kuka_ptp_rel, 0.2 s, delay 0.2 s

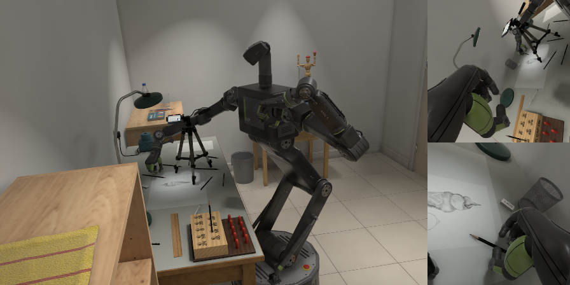R joints 26 59 -32 68 100 -55 -49, 486 -419 21, -5 16 -99, 83 55 4, 10, tips 17 29 106, 18 64 107, 6 44 74, -10 40 66, -22 39 60. L joints -12 73 66 126 133 -89 -34, 264 303 428, 33 -22 -92, -24 92 -31, 9, tips 18 -29 106, 18 -64 108, 7 -44 74, -10 -40 66, -21 -39 60. Torso joints 412. Base. Camera 1037 1319 837, -44 -83 -34, -86 50 -8

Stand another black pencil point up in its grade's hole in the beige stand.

R: PTP_REL {A1 0.00, A2 -0.04, A3 -0.02, A4 0.02, A5 -0.05, A6 0.04, A7 0.04}
R: GRIP(9.6)
L: GRIP(9.8)
